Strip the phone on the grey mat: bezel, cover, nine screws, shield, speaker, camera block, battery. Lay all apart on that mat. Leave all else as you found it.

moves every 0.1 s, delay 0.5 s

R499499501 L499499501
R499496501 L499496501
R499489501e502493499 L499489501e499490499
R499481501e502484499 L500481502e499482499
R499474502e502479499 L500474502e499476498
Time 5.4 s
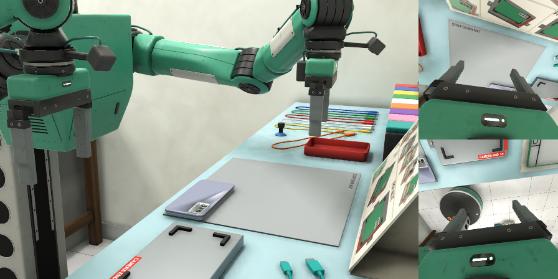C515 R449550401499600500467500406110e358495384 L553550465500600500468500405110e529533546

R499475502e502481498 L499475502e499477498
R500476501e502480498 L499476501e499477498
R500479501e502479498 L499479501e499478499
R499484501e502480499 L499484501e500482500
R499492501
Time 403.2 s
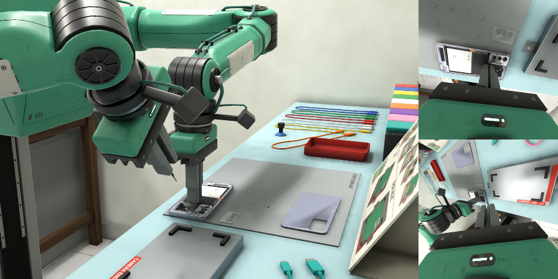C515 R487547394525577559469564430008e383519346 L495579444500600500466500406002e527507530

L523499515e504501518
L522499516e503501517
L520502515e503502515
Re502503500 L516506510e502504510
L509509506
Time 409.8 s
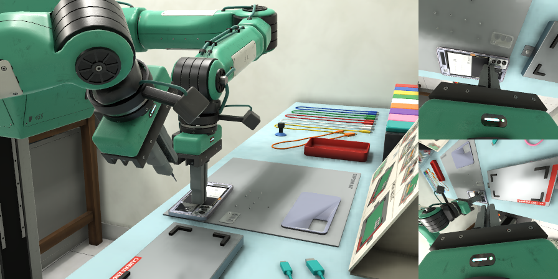C515 R487547394525577559469564430008e383520346 L497579443500600500466500406002e526507529

L521503511e502502512
L515505508
L508510506
L503507503
L500505502
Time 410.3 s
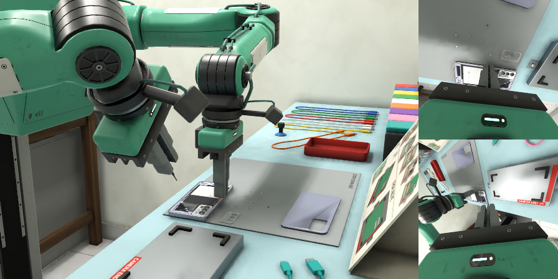C515 R487546395525577559469564430008e383519346 L508578448500600500466500406002e529506537

L500502501
hold
hold
hold
L499499501500500500506
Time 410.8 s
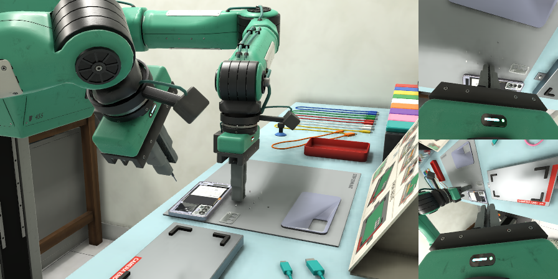C515 R487547394525577559469564430008e383519346 L515582452500600500466500406002e530508541

hold
hold
hold
hold
hold
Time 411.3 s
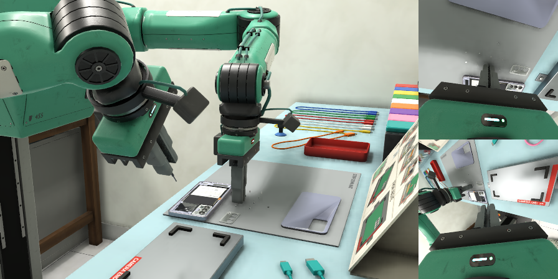C515 R487547395525577559469564430008e383519346 L515582452500600500466500406003e530508541

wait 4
L500493500496506499500
L501485500492513497517
L504479506487522494500
R501498505 L507476514483528493500
R508499522 L509475518481531493500e504497557
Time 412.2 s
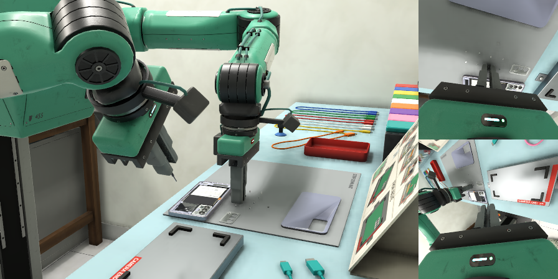C515 R487547395525577559469564430008e383519346 L515582452500600500466500406007e530508541

R516501541 L509474519481532492500e501500558
R521502551 L508475520481532492500e497503558
R522502551 L506476521480532492500e494507560
R521502551 L505476521480532492500
R521501551 L504475522481532492500
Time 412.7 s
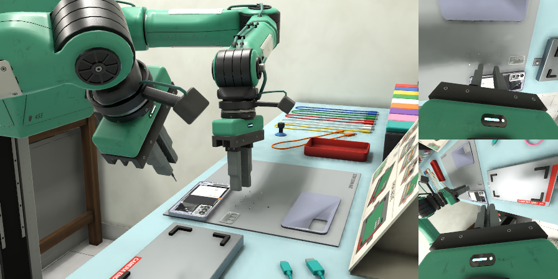C515 R487547394525576560469564430008e383519346 L516576453504599487445491417024e531506553

R520500552 L503474523481533492500
R520501551 L502475524481533492500
R521502551 L502475524480533492500
R521501550e547502519 L502477523481530492500
R521501550e545500520 L501485515488519495500
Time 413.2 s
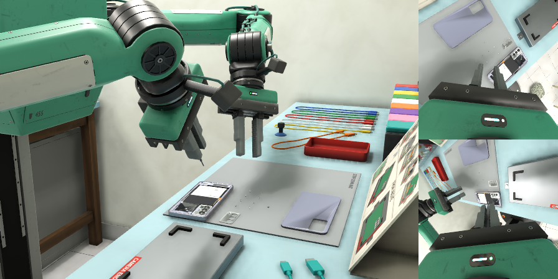C515 R497548418524577559469564430008e400522348 L521562464499586449406482472024e529508584

R520501550 L499493505495508498500
R519502549 L498498499
R518503544
R512504531
R505505516
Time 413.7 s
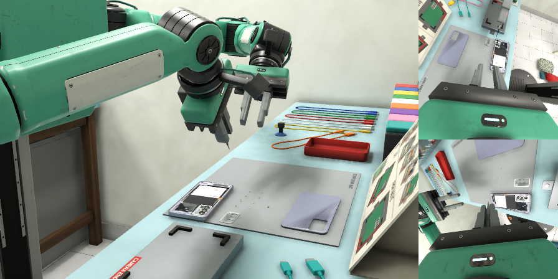C515 R508549445524577559469564430008e424525355 L522550476474567430405497532024e520517605

R500504504
hold
L499499500
hold
hold
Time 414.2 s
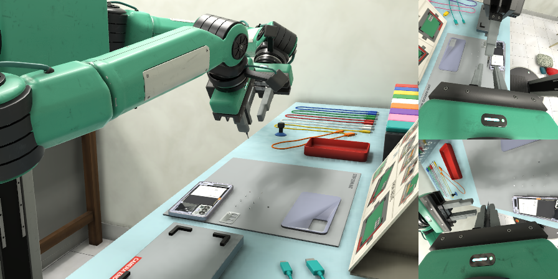C515 R518551468524577559469564430008e443526367 L522548477471564429408500538024e519518607

hold
R498499499 L499500499
R498499498
hold
L498499499
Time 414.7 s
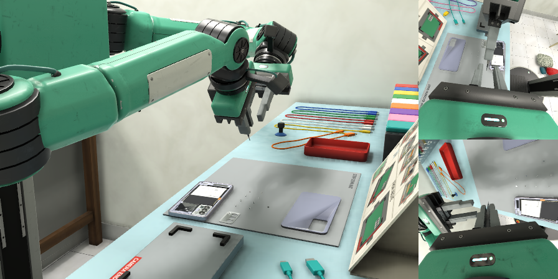C515 R518552469525577559469564430008e444527368 L522548477471564429408500538024e519518607

hold
hold
L497504494
L494510488
L492513485e506503487
L493511487
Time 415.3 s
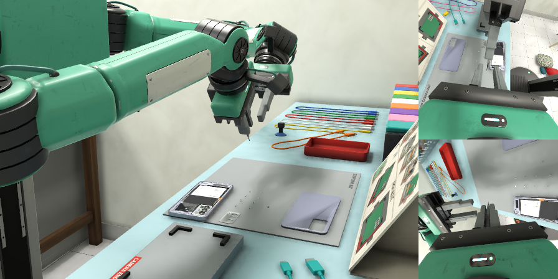C515 R518552468525577559469564430008e444527368 L522548477471564429408500538024e520518607

L495507490
L496506493
hold
L498500499
hold
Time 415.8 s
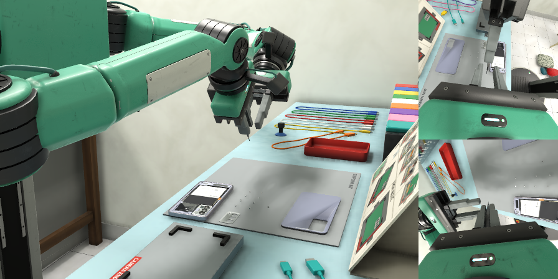C515 R518552468525577559469564430008e444527368 L521552473471564429408500538024e521519603

L498499500501500500476
hold
hold
hold
hold
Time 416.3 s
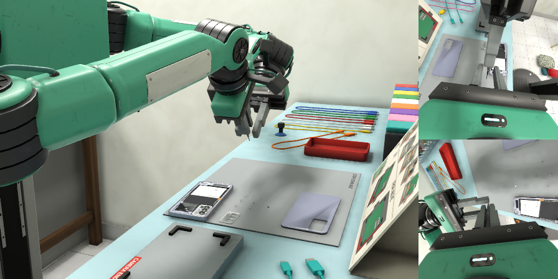C515 R518552468525577559469564430008e444527368 L519555470471564429408500538024e522520600

L499499500
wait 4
R499499500500500500515
R499499500500500500512
hold
hold
R496491493497500501500
R491477481493500503500
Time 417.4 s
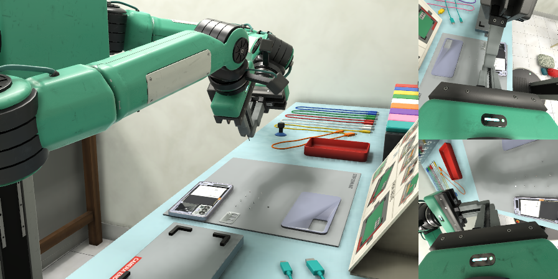C515 R518552468525577559469564430008e443527368 L519555470471565430408500538005e522520600

R487466472489500504500
R484463469488499505500
R483470467488499505500
R481484463488499505500
R477501460487499505500
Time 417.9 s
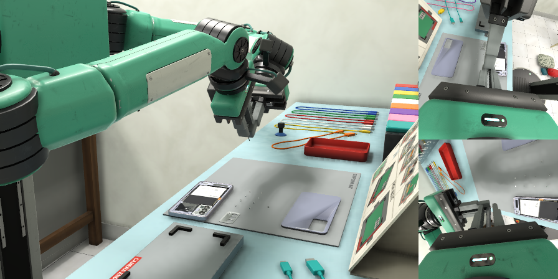C515 R517552467524578558468563429020e443526367 L519555470471565430408500538005e522520600

R473514457486499506500e477491485
R471522457486499506500e475496485 L503499507502495502500
R471524456487499506500e474498486 L511500520507487507500
R471525457487499506500 L516500531511480511500
R471524456486499505500 L518501535512478512500
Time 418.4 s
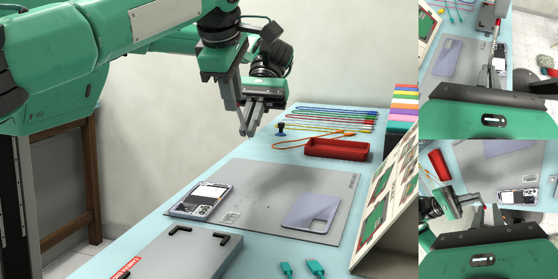C515 R510537451517589541465545418020e439511362 L519555470471565430408500538005e522520600

R470525456486499505500 L518501535512478512500
R471524456486500505500 L519501535512478513500e489486521
R477518466489500505500 L518501534513478513500
R488508483 L518501534513478512500
R497501496 L518501535512478512500
